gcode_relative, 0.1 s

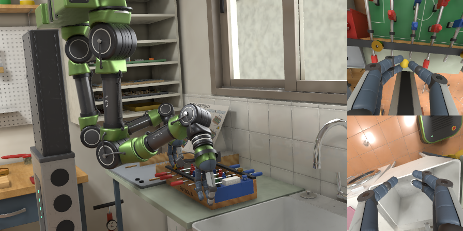R 217 -536 197, 0 0 -100, 24 97 0, 31, tips 0 -24 145, 12 24 146, -12 24 146. L 413 37 143, 0 1 -100, -2 -100 -1, 9, tips 0 15 145, 12 -12 146, -12 -12 146. Base. Camera -342 -1465 589, 45 88 -13, 89 -46 -7

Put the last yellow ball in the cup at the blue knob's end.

T1 G91 G1 X0.0 Y0.0 Z0.0 A0.0 B0.0 C0.0 S31.5
T2 G91 G1 X5.9 Y-21.9 Z1.6 A0.0 B0.0 C-1.3 S0.0
